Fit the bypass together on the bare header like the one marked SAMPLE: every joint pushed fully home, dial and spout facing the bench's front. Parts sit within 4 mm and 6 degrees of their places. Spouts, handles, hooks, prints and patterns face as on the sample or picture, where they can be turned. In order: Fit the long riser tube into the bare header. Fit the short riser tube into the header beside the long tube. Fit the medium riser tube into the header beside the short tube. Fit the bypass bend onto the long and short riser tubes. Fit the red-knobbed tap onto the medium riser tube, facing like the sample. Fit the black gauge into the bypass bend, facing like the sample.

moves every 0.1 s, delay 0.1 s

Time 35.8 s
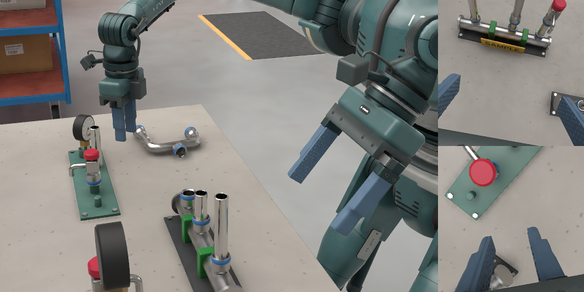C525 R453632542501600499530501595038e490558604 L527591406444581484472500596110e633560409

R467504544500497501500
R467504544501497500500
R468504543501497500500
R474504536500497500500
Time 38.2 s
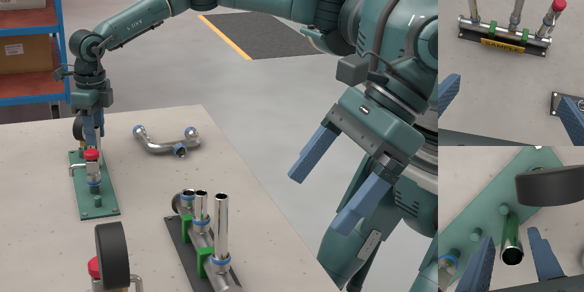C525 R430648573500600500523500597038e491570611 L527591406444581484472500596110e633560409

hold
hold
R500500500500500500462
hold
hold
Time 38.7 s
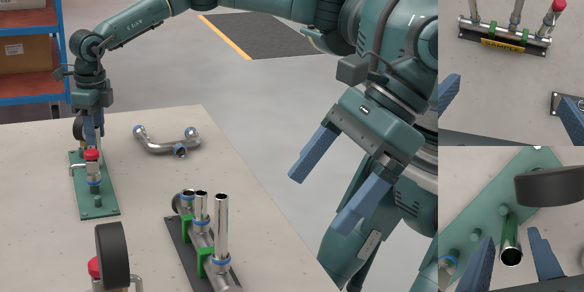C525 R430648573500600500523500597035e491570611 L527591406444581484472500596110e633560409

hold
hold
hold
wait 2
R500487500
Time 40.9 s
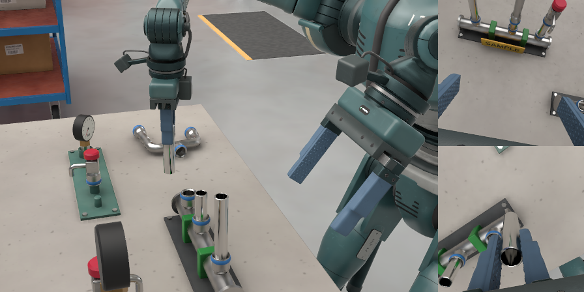C525 R478624518500600501506499600021e489554592 L527591406444581484472500596110e633560409

R521499475499497499500e501494477
R511501488
R503503496
hold
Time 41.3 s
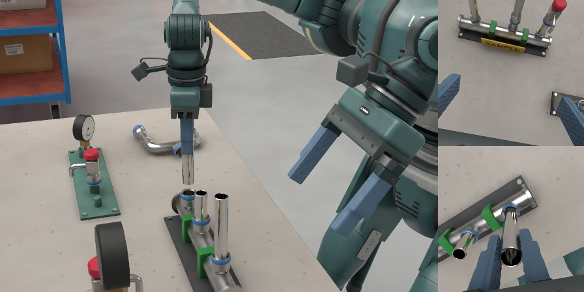C525 R486624509500600500502500600021e489552582 L527591406444581484472500596110e633561409

hold
hold
R500504501
R500509502499500499500
R500510501
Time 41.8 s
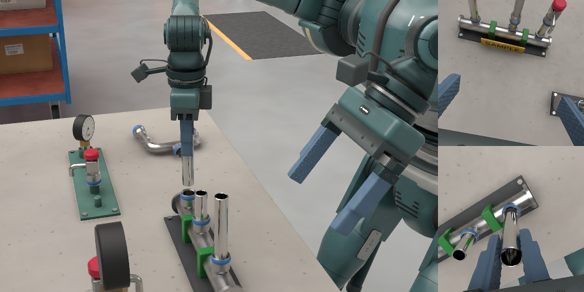C525 R486625509500600500502500600021e488552582 L527591406444581484472500596110e633561409

R500509500499502499500
R500508500500508500500
R500509500500515500500
R500510500500518500500
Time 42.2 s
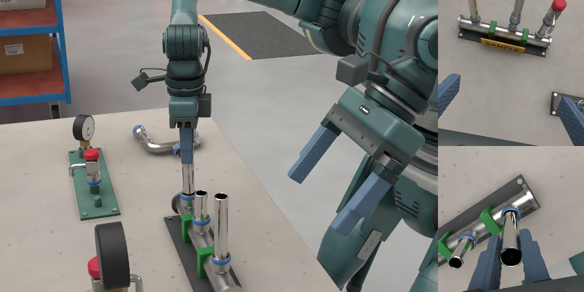C525 R485629509501600499507501600021e488555582 L527591406444581484472500596110e633561409

R500511500500519500500
R500516501500519499500
R500519501500518499500
R500522501500511499500
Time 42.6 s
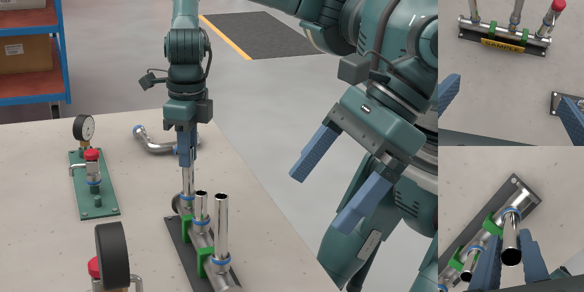C525 R486630509501600498534501594021e488555582 L528591406443581484472500596110e633560409

R500526501500504499500
R499530501
R499529502
R499525502
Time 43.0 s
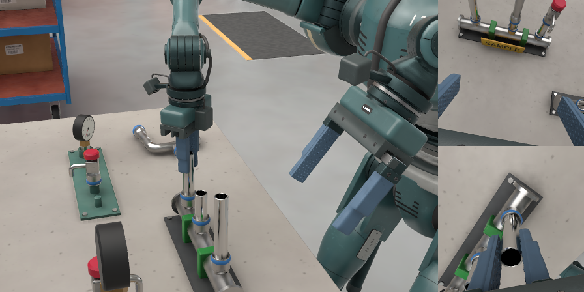C525 R486634509501600498543501590021e487556581 L528591406443581484472500596110e633561409

hold
hold
hold
R499518501e499503497
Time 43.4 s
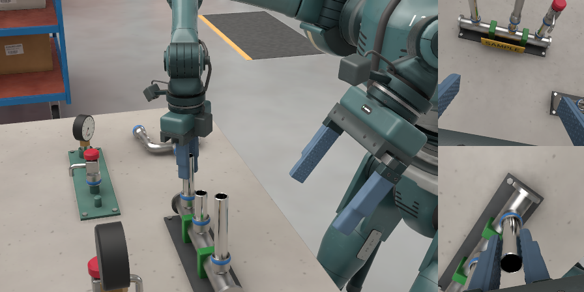C525 R486636509501600498543501590021e487558581 L528591406443581484472500596110e633561409

R499519501e499504497
R499520501
hold
hold
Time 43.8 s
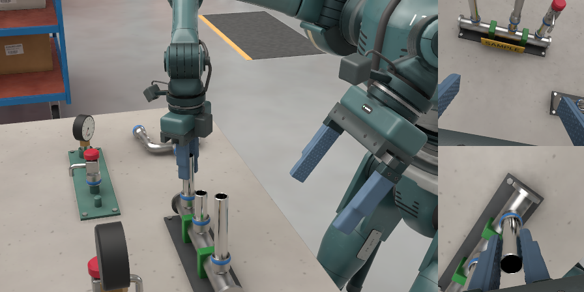C525 R486637509501600499543501590021e487557580 L528591406443581484472500596110e633560409

hold
R499510501
R499503501500500500500
R499502501
hold
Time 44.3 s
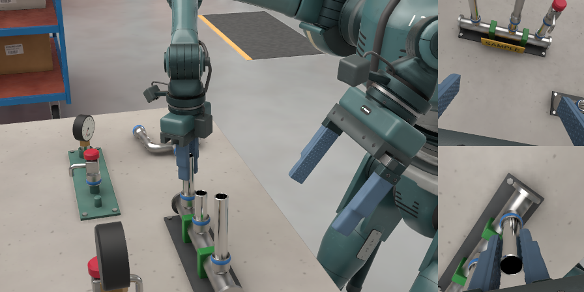C525 R486637509501600498543501590021e487557581 L527591406444581484472500596110e633561409

hold
hold
R500500500
hold
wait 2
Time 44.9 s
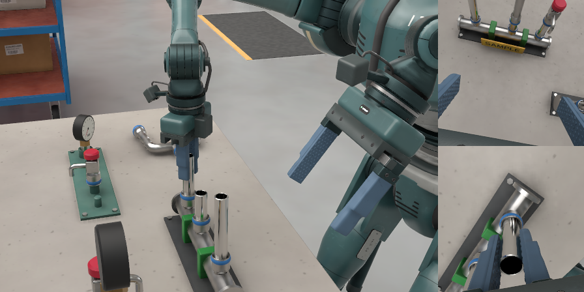C525 R486637509501600498543501590021e487557581 L527591406444581484472500596110e633560409

R500500500500500500540
R500501501500500500540
R500501501500500500540
R500501501500500500540
R500501500500500500540
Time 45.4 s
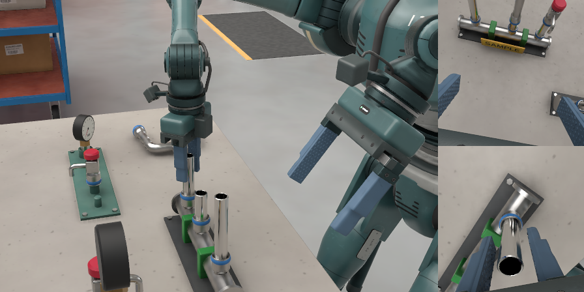C525 R486637509501600498543501590041e487557581 L527591406444581484472500596110e633560409

R500501500500500500540
R500500500500500500540
R500500500500500500532
hold
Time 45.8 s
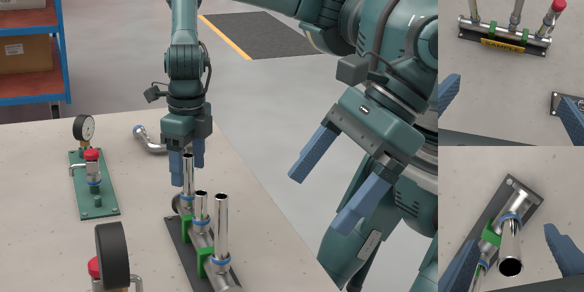C525 R486637509501600498543501590077e487557581 L527591406444581484472500596110e633560409

hold
hold
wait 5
R500499500
R500490500
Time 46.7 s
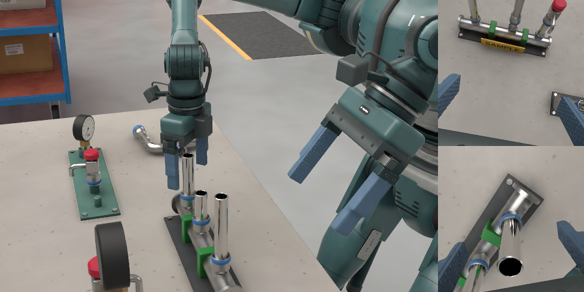C525 R486637509501600498543501590100e487557581 L527591406444581484472500596110e633560409

R500479501
R499468507501501501500
R499462514503504501500
R497476529505508502500
